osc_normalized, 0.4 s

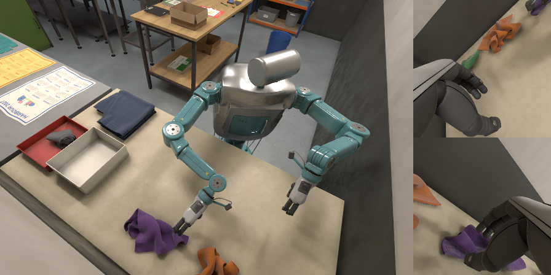R 716 -328 865, 30 -33 -89, 61 -65 45, 40, tips 15 19 125, 21 74 126, 4 75 126. L 635 71 952, 0 0 -100, -88 47 0, 46, tips 15 -17 124, 21 -77 125, 4 -77 125. Base. Camera 900 -304 1684, -61 6 -79, 1 100 7

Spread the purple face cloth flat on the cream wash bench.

[0.146, -0.075, -0.034, -0.050, -0.035, -0.137, 0.16, 0.000, 0.000, 0.000, 0.000, 0.000, 0.000, 0.000, 0.000, 0.000, 0.000, 0.000, 0.000, 0.000, 0.000, 0.000, 0.06, 0.000, 0.000, 0.000, 0.000, 0.000, 0.000, 0.000, 0.000, 0.000, 0.000, 0.000, 0.000]
